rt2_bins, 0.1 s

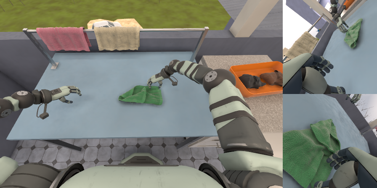R 592 -90 831, -1 0 -100, 0 100 0, 48, tips 12 9 105, 18 69 106, 3 69 106, -10 71 102. L 449 358 928, 21 -21 -96, -66 69 -30, 46, tips 12 -10 105, 18 -69 105, 4 -68 105, -11 -69 102. Base. Head 0 57. Camera 125 2 1475, 54 0 -84, 0 -100 0

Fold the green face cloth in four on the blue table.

0 129 128 125 128 128 128 103 128 128 128 128 128 128 128 128 128 128 128 128 128 128 128 128 128 128 110 128 128 128 128 128 128 128 128 128 128 128 128 128 128 128 128 128
